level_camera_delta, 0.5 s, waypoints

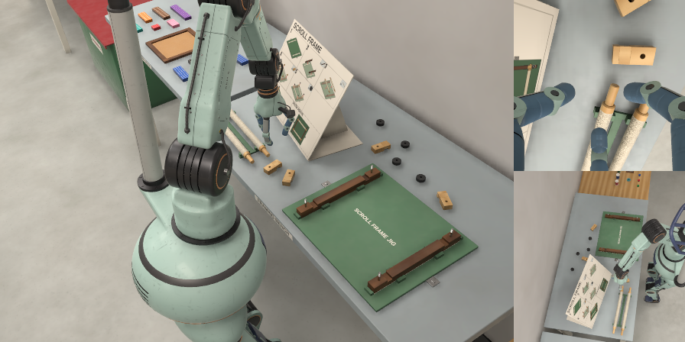R -41 955 1240, 2 100 -1, -98 2 -20, 54, tips 0 -35 147, 30 18 147, -31 17 147. Base. Camera 1047, -6 66 75, 100 10 0

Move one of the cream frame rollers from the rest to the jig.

R406517629500469502500t500500500i500500500m500500500 B500500500
